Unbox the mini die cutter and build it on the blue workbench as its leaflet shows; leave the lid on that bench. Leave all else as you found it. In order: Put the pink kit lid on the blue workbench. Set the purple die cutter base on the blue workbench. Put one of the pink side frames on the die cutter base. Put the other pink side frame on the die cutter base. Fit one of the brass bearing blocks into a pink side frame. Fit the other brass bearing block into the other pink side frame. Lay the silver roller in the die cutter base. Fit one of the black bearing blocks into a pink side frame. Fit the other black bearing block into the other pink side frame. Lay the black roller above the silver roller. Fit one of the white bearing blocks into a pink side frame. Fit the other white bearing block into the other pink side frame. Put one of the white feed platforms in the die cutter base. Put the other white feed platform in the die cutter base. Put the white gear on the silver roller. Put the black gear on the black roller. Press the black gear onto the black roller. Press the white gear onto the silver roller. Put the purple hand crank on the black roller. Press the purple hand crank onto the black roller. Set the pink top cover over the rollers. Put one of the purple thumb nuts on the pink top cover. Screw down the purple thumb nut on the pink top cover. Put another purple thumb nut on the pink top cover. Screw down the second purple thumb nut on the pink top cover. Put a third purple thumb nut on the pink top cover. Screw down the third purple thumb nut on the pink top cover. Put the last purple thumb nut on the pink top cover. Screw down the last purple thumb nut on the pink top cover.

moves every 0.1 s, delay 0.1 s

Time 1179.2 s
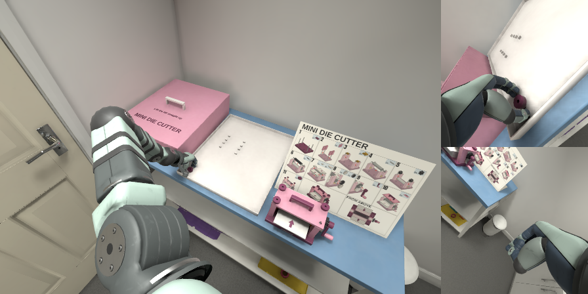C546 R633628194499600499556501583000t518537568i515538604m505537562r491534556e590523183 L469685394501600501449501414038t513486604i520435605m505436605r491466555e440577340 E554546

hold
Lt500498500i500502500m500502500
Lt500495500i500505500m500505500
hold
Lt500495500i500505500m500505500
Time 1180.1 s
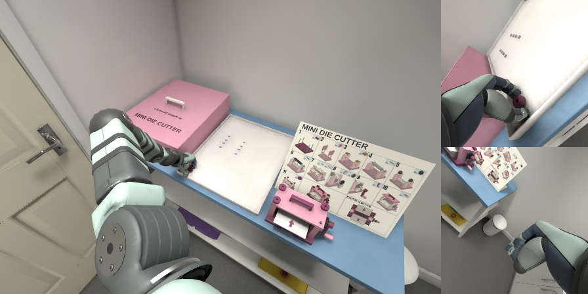C546 R633628195499600499556501583000t518537568i515538604m505537562r491534556e590523184 L469685394500600501449501414026t513482605i520444605m505445605r491466555e440577340 E554546

Lt500494500i500505500m500505500
Lt500498500i500505500m501500500
Lt500494499i500501500m500502499
Lt501489498i500502499m500503498r500500499
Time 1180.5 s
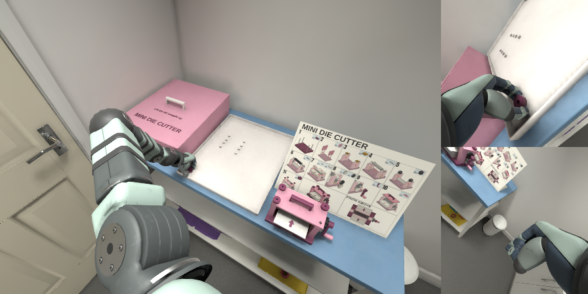C546 R633628195499600499556501583000t518537568i515538604m505537562r491534556e590523184 L469685394500600501448501414022t512482605i520448606m505447606r491466555e440577340 E554546

Lt501485496i499504498m500506497r500500497
Lt501485496i499505498
Lt501485496i499507498m500506498
Lt501486497r500500498
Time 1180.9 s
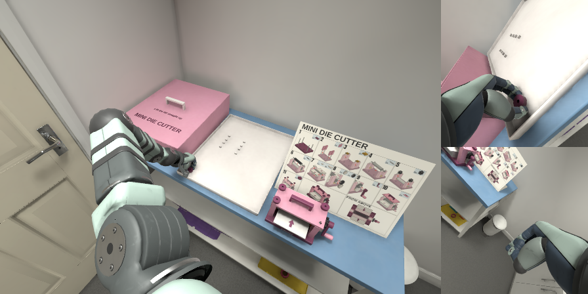C546 R633628195499600499556501583000t518537568i515538604m505537562r491534556e591523184 L469685394500600501448501414020t513479605i520447605m506448605r491466553e440577340 E554546

Lr500500498
Lm499507498r500500498
hold
L500498498r500499498
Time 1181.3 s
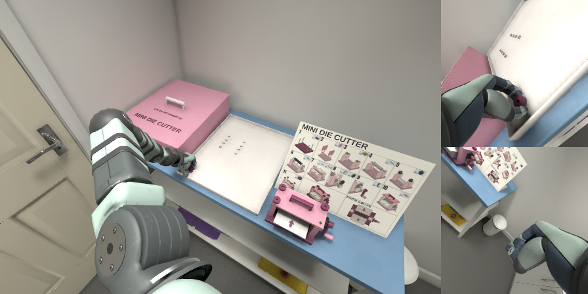C546 R633628195499600499556501583000t518537568i515538604m505537562r491534556e590523184 L469685394501600501448501414019t513480605i520448605m505448605r491466550e440577340 E554546

L500490498
L501480498
L504472494t501488497i499506498m500505498r500499498
L508469486500501500500t501490498i499505499m500504498
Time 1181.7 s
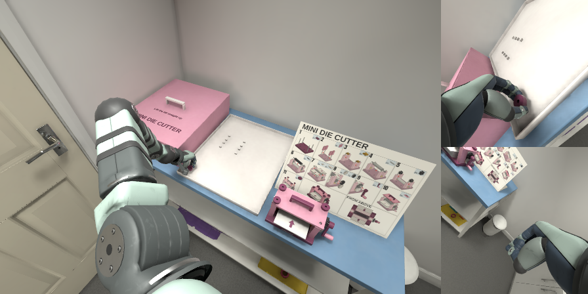C546 R633628194500600499556501583000t518537568i515538604m505537562r491534556e591523183 L470678392501600501448501414019t513479605i520447605m505448606r491465549e448567343 E554546

L513466478500502501500e520460500
L517463472500503501500e520457496
L519462469500504500500t501489498i499506498m500505498e521457493
L520463468500504500500t501488497
